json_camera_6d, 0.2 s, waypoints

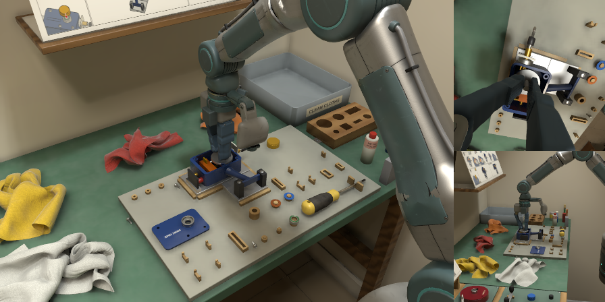R -9 5 1008, 1 81 59, 58 48 -66, 10. Base. Camera 695, 0 -80 -60
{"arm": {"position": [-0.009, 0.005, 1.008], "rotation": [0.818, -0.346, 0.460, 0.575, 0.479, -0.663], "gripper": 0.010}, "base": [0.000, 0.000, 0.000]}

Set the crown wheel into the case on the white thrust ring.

{"arm": {"position": [-0.008, 0.008, 1.011], "rotation": [0.818, -0.346, 0.460, 0.575, 0.478, -0.664], "gripper": 0.008}, "base": [0.000, 0.000, 0.000]}
